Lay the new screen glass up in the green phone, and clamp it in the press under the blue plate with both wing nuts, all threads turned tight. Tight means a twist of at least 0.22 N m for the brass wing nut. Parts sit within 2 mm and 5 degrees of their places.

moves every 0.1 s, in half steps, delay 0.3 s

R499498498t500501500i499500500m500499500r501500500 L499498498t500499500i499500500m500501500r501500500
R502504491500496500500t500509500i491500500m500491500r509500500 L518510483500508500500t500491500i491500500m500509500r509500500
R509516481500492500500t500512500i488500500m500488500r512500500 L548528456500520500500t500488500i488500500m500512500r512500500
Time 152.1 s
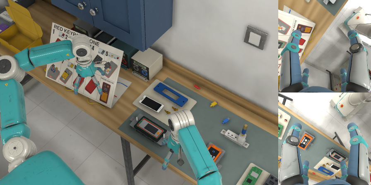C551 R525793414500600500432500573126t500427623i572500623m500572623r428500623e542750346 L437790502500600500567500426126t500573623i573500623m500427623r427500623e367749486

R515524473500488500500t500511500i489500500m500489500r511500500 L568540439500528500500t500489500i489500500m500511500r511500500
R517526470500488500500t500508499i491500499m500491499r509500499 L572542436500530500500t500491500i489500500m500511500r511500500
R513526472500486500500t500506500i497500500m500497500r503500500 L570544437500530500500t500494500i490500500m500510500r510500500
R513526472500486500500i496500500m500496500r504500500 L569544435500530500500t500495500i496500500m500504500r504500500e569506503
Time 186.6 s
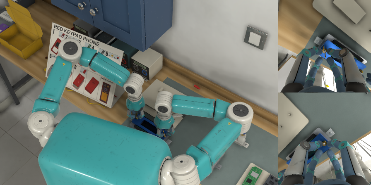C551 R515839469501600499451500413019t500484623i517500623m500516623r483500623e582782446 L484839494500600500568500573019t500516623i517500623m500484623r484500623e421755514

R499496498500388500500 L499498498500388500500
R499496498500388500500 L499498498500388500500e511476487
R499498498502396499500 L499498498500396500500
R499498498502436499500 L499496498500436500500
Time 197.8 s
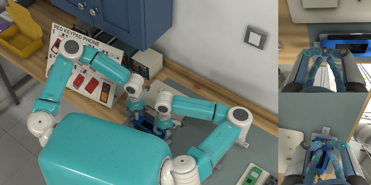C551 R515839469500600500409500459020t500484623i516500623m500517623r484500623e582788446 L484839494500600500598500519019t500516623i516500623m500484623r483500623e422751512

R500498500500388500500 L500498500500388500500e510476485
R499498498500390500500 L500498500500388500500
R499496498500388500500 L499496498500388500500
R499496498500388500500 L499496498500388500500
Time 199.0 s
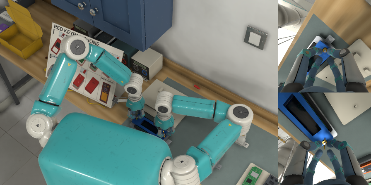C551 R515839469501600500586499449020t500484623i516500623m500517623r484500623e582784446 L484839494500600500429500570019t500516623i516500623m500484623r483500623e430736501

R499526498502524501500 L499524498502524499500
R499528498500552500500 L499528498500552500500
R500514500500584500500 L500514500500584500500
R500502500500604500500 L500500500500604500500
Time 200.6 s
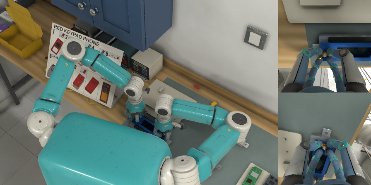C551 R515844469500600500403500477019t500484623i516500623m500516624r484500623e582795445 L484843494500600500600500500019t500516623i516500623m500483623r483500623e424753513

R499498496500612500500 L499496496502612499500
R499498498500612500500e496506501 L499498496500612500500
R499496498500612500500 L498498499500612500500
R499496498500612500500t500499500e502490501 L498498499500612500500m500502499
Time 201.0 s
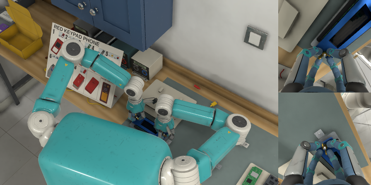C551 R515844469500600500417500556019t500485623i516500623m500516624r484500623e582798444 L484843494500600500567500426019t500516623i516500623m500483624r483500623e422757514

R499498498500612500500 L499498498500610500500
R499498498500612500500m500499499 L499498498500612500500
R499498498500612500500e499510498 L499498498500612500500e497508503
R499496498502612499500e504498499 L499496498500612500500
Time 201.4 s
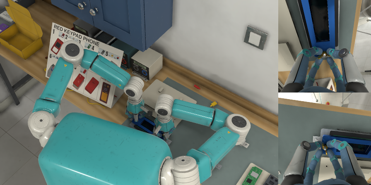C551 R515844469500600500487500599019t500484623i516500623m500517624r484500623e581799445 L484843494500600500490500401019t500516623i516500623m500484623r483500623e421760515

R499496498502612499500m500499499e506486500 L499496498500612500500
R501488498500578500500 L499488498500578500500
R501470498500518500500 L499470498502518499500
R499466498500460500500m500498499 L499466498502460499500t500500499
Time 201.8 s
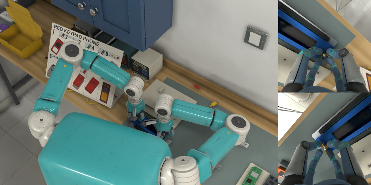C551 R515844469500600500565500576020t500484623i516500623m500517623r484500623e581799444 L484843494500600500419500441019t500516623i516500623m500484623r483500623e420762516

R499480498500416500500 L499478498500416500500m500501499
R500494500500394500500m500499500 L499494498500394500500m500499500e503484495
R499498498500390500500m500500501 L500498500500390500500t500500501
R499496498500388500500 L499496498500390500500
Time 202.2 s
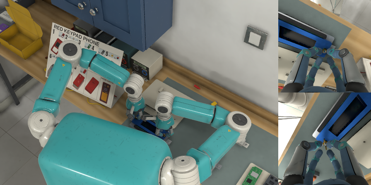C551 R515839469500600500565500576019t500484623i516500623m500516623r484500623e582795445 L484839494500600500419500442018t500516623i516500623m500485623r483500623e419760516

R498496499500388500500 L498496499500388500500e503484495
R498498501500390500500 L499498498500388500500
R500498500500388500500 L499498498500388500500e506480492
R499498498501388498500 L499498498500390500500
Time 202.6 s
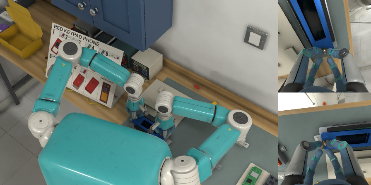C551 R515839469500600500488500599019t500484623i516500623m500516623r484500623e582793445 L484838494500600500488500401018t500516623i516500623m500484623r483500623e420758515

R499496498501388498500 L499496498500390500500
R499496498500388500500 L499498498500388500500
R499498498500390500500 L499498498500388500500e509478489
R499498498499390498500 L499498498502388499500
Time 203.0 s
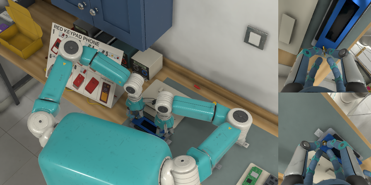C551 R515839469500600500418500558019t500484623i516500623m500516624r484500623e582791446 L484839494500600500565500424018t500516624i516500623m500484623r483500623e421753513

R499498498499388498500 L499496498502388499500
R498498499500388500500 L499496498500388500500
R500496500500388500500 L500496500500390500500e512476484
R499496498500388500500 L500498500500388500500
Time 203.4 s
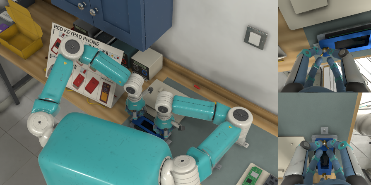C551 R515839469501600500402501479019t500484623i516500623m500516624r484500623e582789446 L484839494500600500600500498018t500516624i516500623m500484623r483500623e423749511

R499498498499388498500 L499498498500388500500
R499498498499388498500 L499496498500388500500
R500498500500388500500 L499496498500390500500e518472476
R499496498500390500500 L499498498500390500500
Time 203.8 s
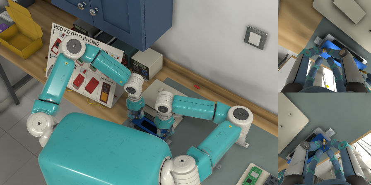C551 R515839469500600500451500413019t500484623i516500623m500516624r484500623e583787446 L484839494500600500568500573018t500516624i516500623m500484623r483500623e425744508

R499496498500390500500 L499498498500388500500
R499498498500388500500 L499496498500388500500
R499498498500388500500 L499496498500390500500
R499498498500414500500 L501496498500414500500
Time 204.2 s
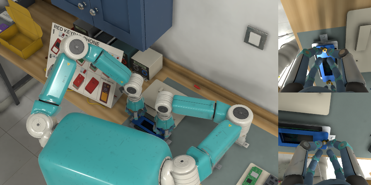C551 R515839469500600500531500405019t500484623i516500623m500516624r484500623e582786446 L484839494500600500492500600018t500516624i516500623m500484623r483500623e429739503

R499498498500458500500 L499498498500458500500
hold
hold
R499496498502500499500
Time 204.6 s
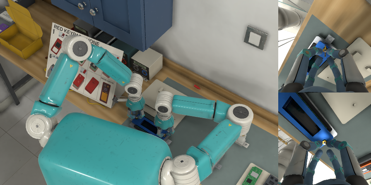C551 R515839469500600500585500447019t500484623i516500623m500516624r484500623e583785446 L484838494500600500430500571018t500516624i516500623m500484623r483500623e433733498

hold
R498496501500500500500 L500496500
R498498501
hold
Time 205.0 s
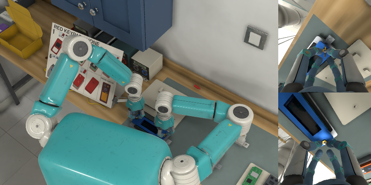C551 R515839469500600500586500449019t500484623i516500623m500516624r484500623e583784446 L484839494500600500429500570018t500516624i516500623m500484623r483500623e433733497

R499508498500508500500 L499508498500508500500
R499524498500524500500 L499526498500524500500
R499528498500552500500 L499528498502552499500
R501514498500584500500 L499514498502584499500
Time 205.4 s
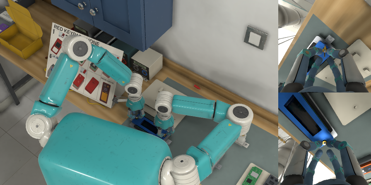C551 R515839469500600500585500448019t500484623i516500623m500516624r484500623e583784446 L484839494500600500429500571018t500516624i516500623m500484623r483500623e433733497

R499502498500604500500 L499500498500604500500
R499498498500610500500 L498498499500610500500
R499496498502612499500 L499498498500610500500r501500500
R499496496502612499500 L499496498500610500500
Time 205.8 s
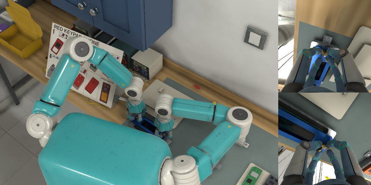C551 R515844469500600500552500415019t500484623i516500623m500516624r484500623e582788446 L484843494500600500470500595018t500516624i516500623m500484623r483500623e433738501

R499498496501612502500i500500501 L499498498500612500500
R499498498501612502500 L499498498502612499500
R499498498500612500500 L499498498502612499500r501500499e489518513
R499498498500612500500 L498498499500612500500r501500499
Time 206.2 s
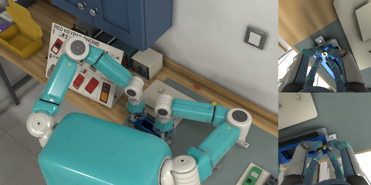C551 R515844469501600500472500404019t500484623i516500623m500516624r484500623e582791446 L484843494500600500550500587018t500516624i517500623m500484623r483500624e429744507

R499498498501612502500i501500500 L498498499500612500500
R499498498501612502500 L499496498500610500500i499500499
R499498498500612500500 L499496498500612500500
R499496498500612500500e498508501 L499498498500612500500e494516508
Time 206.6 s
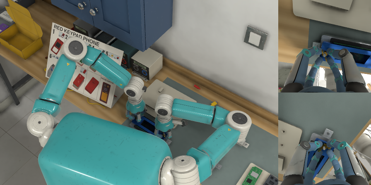C551 R515844469500600500410500457019t500484623i516500624m500516624r483500623e582794445 L484843494500600500598500520018t500516624i517500623m500484623r483500623e426749510

R499496498500612500500 L499498498500612500500r501500500
R501498498500612500500 L499496498500612500500
R499498498500612500500 L499496498500612500500i498500500
R499496498500612500500r502500499 L499498498500610500500e495512505
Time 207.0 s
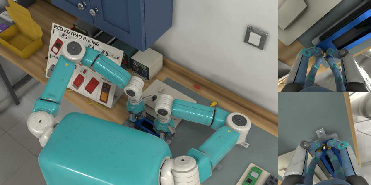C551 R515844469500600500408500538019t500484623i517500623m500516624r483500623e582797445 L484843494500600500581500441018t500516624i517500623m500484623r484500623e424754513

R501498498500612500500e502494499 L499498498500610500500r501500500
R501498496501610502500e504488499 L499498498500612500500
R499496496501612502500i499500500 L499498498500612500500
R499496496500612500500 L499496498500612500500
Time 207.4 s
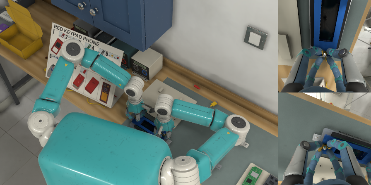C551 R515844469500600500466500594019t500484623i517500624m500516624r483500623e581800444 L484843494500600500511500401018t500516624i517500623m500484623r484500623e422757514

R499496498500612500500e497498503 L499496496500612500500i498500499
R498498499500612500500e503482503 L499498496500612500500r502500499
R499488498500578500500 L499488498500578500500
R499468498502518499500 L498470499500518500500
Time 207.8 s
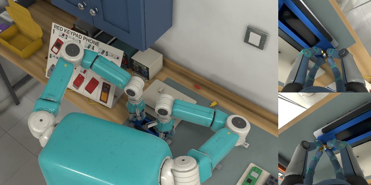C551 R515844469500600500547500588019t500484623i517500624m500516624r484500623e581800444 L484843494500600500434500425018t500516624i516500623m500484623r484500624e421760516

R499466498502460499500t500502499i495500498m500496498r503500499 L498466499500460500500t500499500i498500500m500501501r502500500
R498480499500416500500t500506498i490500496m500491496r507500497 L499480498500418500500e500476494
R499494498500396500500t500509496i486500493m500486493r512500494 L499494498500396500500e506478492
R499498498500390500500t500499501i501500501m500502501r498500501 L499498498500390500500m500501500
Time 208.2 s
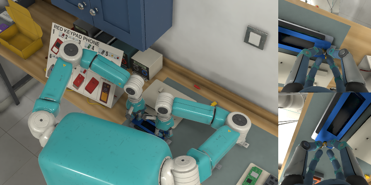C551 R515840469500600500576499565019t500484623i516500624m500516623r485500623e582796445 L484840494500600500411500454018t500516624i515500623m500484623r485500623e420761516

R499498498500388500500t500497502r495500503 L499496498502388499500
R500498500499388498500i507500503 L500498500500388500500e506482492
R500498500499390498500 L499498498500388500500i501500500
R499496498500388500500 L499496498500388500500
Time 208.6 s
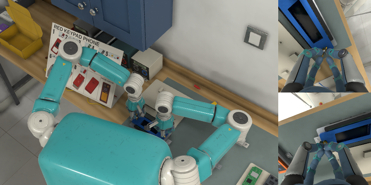C551 R515839469500600500509500600008t500489622i509500621m500509621r490500620e582793445 L484839494500600500468500405017t500515624i514500623m500485624r486500623e420756515

R499496498500388500500 L499496498500390500500
R499498498500388500500 L499498498500388500500e509480489
R498498501499388498500 L499498498500388500500
R499498498499388498500 L499496498500390500500
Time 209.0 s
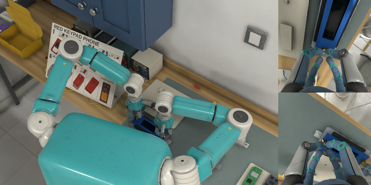C551 R515839469500600500432500573016t500486623i514500623m500515623r485500623e582791446 L484838494500600500549500413017t500515624i515500623m500485624r486500623e422752513

R499498498500388500500 L499496498502390499500
R499496498500390500500 L499498498500388500500e514474484
R499496498500390500500 L499498498500388500500
R498496499500388500500 L500496500500388500500
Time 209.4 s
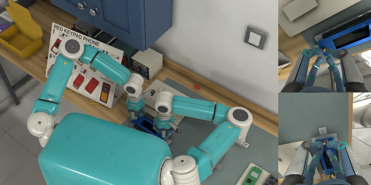C551 R515839469500600500400500498016t500485623i515500623m500515623r485500623e582789446 L484839494500600500597500477017t500515624i515500623m500485624r486500623e423748511

R499498498500388500500 L499498498500390500500
R500498500502388499500 L499496498500390500500e518472476
R499498498502388499500 L499496498500388500500
R499498498499390498500 L499496498500388500500
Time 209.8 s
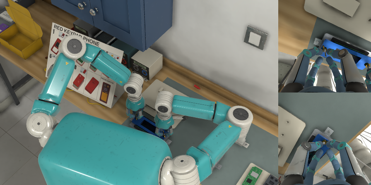C551 R515839469500600499434500425016t500485623i515500623m500515623r485500623e582787446 L484839494500600500582500557017t500515624i515500623m500485624r486500623e426743507

R499498498499390498500 L500498500500390500500
R500496500500388500500 L500498500500390500500
R499496498500388500500 L501496498500388500500
R499498498500388500500 L501496496500388500500
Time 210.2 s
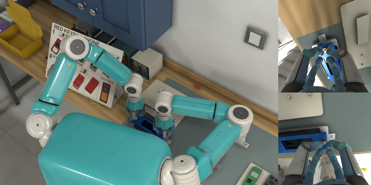C551 R515839469500600500511500401016t500485623i515500623m500515623r485500623e582786446 L484839494500600500512500599017t500515624i515500623m500485624r486500623e430737502

R499498498500414500500 L499496498500414500500
R500496500500458500500 L500498500500460500500
L500498500500490500500
hold
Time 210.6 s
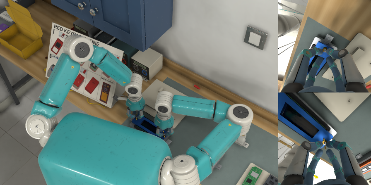C551 R515839469500600500580500440016t500485623i515500623m500515623r485500623e583784446 L484838494500600500436500577017t500515624i515500623m500485624r486500623e435731495

R499498498
hold
hold
R499498498
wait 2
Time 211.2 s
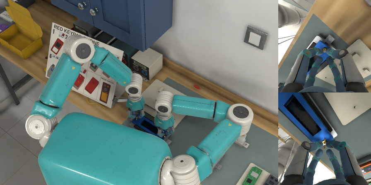C551 R515839469500600500586500449016t500485623i515500623m500515623r485500623e583784446 L484839494500600500429500570017t500515624i515500623m500485624r486500623e436730493

R499518498502516499500 L499516498500516500500
R499534498502538499500 L499532498500538500500
R499526498500566500500 L499526498500566500500
R499506498500590500500 L499508498500590500500
R499498498500602500500 L498498499502602499500
R499498498501604502500 L499496498502604499500t500500499
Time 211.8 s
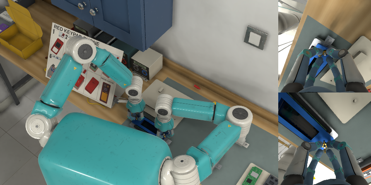C551 R515844469500600500574500433016t500485623i515500623m500515623r485500623e583787446 L484843494500600500444500583017t500515624i515500623m500485624r486500623e437733495

R499498498501604502500m500499500 L500498500500604500500m500501499
R499496498500604500500 L500498500500602500500t500499499
R502496499500604500500 L499496498500604500500
R501498498500604500500t500501499 L499496498500604500500
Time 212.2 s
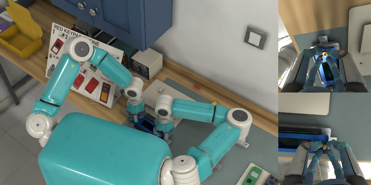C551 R515844469500600500508500400017t500485624i515500623m500515623r485500623e582790445 L484844494500600500516500599017t500515623i515500623m500485624r486500623e433738501

R501498498500604500500 L499498498500604500500m500502499
R501498498500604500500 L499498498500604500500e489520513
R501498498500604500500 L501496498500604500500t500499500
R499496496500604500500 L501496498500604500500
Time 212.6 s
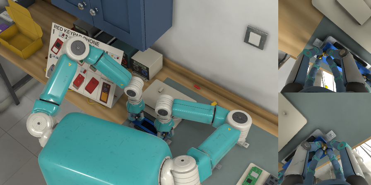C551 R515844469500600500436500423016t500485623i515500623m500514623r485500623e582793445 L484844494500600500581500559017t500515623i515500623m500485623r486500623e429744507

R499496496500604500500 L499496498500604500500
R499496496500604500500 L499498496500604500500
R499496496500604500500e499508498 L499498496500604500500e492514508
R499498496501604502500 L499496498500604500500m500502500
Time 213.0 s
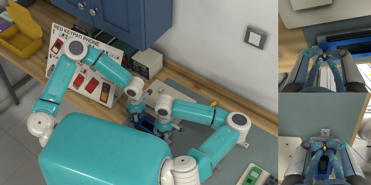C551 R515844469500600500400500491016t500485623i515500623m500515623r485500623e582796445 L484844494500600500599500485016t500515623i515500623m500485623r486500623e426749510

R499498496501604502500 L499498496500604500500
R499496496500604500500 L499498496500604500500
R499496498500606500500e498506501 L498498499500604500500m500503499e492512508
R499498498500598500500e504488501 L498498499500596500500
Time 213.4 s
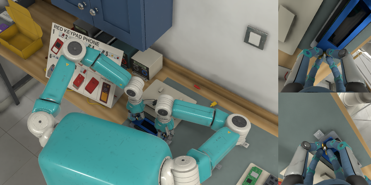C551 R515844469500600500422500563016t500486623i515500623m500515624r485500623e582798444 L484844494500600500560500420017t500515623i515500623m500485623r486500623e424753512

R499498498500562500500m500498499 L497498497500562500500
R499496498
Lm500504498
Rt500500501
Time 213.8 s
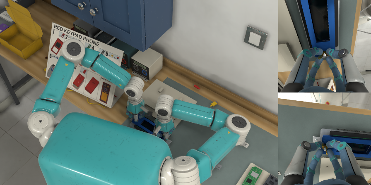C551 R515844469500600500483500599017t500486623i515500623m500516624r485500623e581799444 L484844494500600500493500400017t500515623i515500623m500484624r486500623e423756514

R499498498500508500500m500497498 L498498499500508500500
R499498498500546500500 L499498498500546500500t500499499
R499496498500588500500t500499500m500496498 L498496499500586500500
R501496498500608500500e499508498 L498496499500606500500m500505498
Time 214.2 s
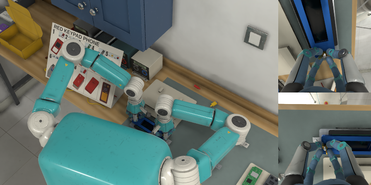C551 R515844469500600500488500599017t500486623i515500623m500516624r485500623e581798444 L484844494500600500488500401017t500515623i515500623m500484624r486500623e423756514

R501498498502602499500e504484501 L499498498500602500500
R501498498502566499500m500495498 L497498497500566500500t500498500
hold
Rm500495498 Lm500506498
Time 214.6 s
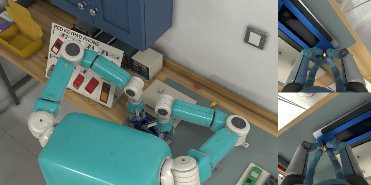C551 R515844469500600500548500588018t500485623i515500623m500516623r485500623e581800444 L484844494500600500433500426018t500515623i515500623m500484623r486500623e421759515

Rt500501499m500495498 Lt500498499
R501496496500508500500 L499498498501510502500m500507497
R501496496500534500500m500494498e502498499 L499498498502548501500
R501498496500562500500t500502500 L499498498502580499500
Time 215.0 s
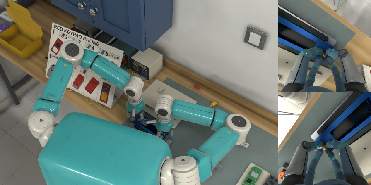C551 R515844469500600500563500577018t500484624i515500623m500516623r485500623e581798444 L484844494500600499420500440017t500515624i515500623m500484624r486500623e421760515

R501496496500576500500 L498498499500562500500m500507497
R501496496500572500500m500494498 L498498499500526500500
R501498496500546500500t500503499 Lt500497499m500508497
Rm500493497
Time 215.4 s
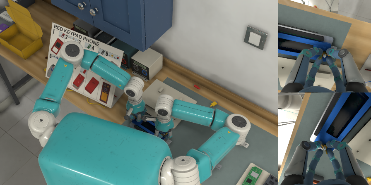C551 R515844469500600500584500555018t500484624i515500623m500516624r485500623e582798444 L484844494500600500404500472018t500515623i515500623m500484624r486500623e421761516

Rt500504498 Lm500509496
L499498498
R501496496498502499500t500500498i504500500m500497497r496500500 L499496498500500500500t500501499i504500500m500505496r496500500
R501490496498486499500t500499498i505500500m500499497r495500500 L499490498500484500500t500503499i505500500m500503497r495500500e499490498
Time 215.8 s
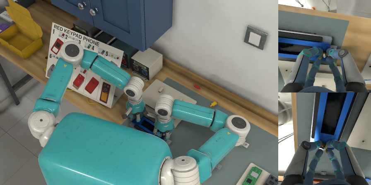C551 R515844469500600501595500532019t500484624i515500623m500516624r485500623e581800444 L484844494500600500403500477018t500515623i515500623m500484624r486500623e421761516

R500480494500470500500t500498498 L497478497500470500500t500504499m500502497r495500500e497482497
R497458490500476500500m500500497e504462507 L495458495502476499500e492470494
R496442485t500496499i504500500m500503498r496500500e505438511 L489444491t500504499i503500500m500498498r496500500e484464494
R491438467t500488501i512500500m500514501r488500500e505442509 L469440486t500512500i511500500m500485501r488500500e468460497
R485438446t500482501i517500500m500520502r483500500e500456508 L450438477t500517501i517500500m500478503r483500500
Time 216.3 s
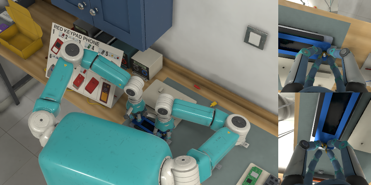C551 R515843469500600500591500542022t500482622i518500623m500517623r482500623e581799444 L484842494500600500406500465020t500518623i519500623m500484622r482500623e420760516

R481438433m500518502e498444507 L436438470
R483442430m500511501e497430505 L436442470
R490462455 L459464480
R495488483 L485488492
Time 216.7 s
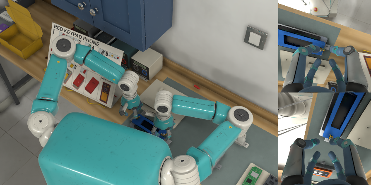C551 R514830462500600500589500546041t500472623i527500623m500526622r473500623e582787446 L477830491500600500408501461039t500528623i527500623m500476622r473500623e413751514

hold
Lm500499500
hold
hold
